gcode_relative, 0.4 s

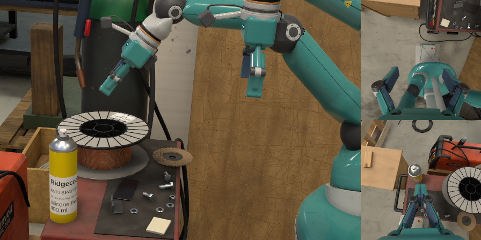R 702 -99 323, 57 9 -82, 14 -99 -2, 0. L 414 146 433, 0 0 -100, 0 -100 0, 96. Camera 557 1085 745, -2 -92 -38, -100 -1 8

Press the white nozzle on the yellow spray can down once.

T1 G91 G1 X64.2 Y33.4 Z-39.4 A0.8 B-10.3 C2.0 S0.0
T2 G91 G1 X0.3 Y0.0 Z-0.1
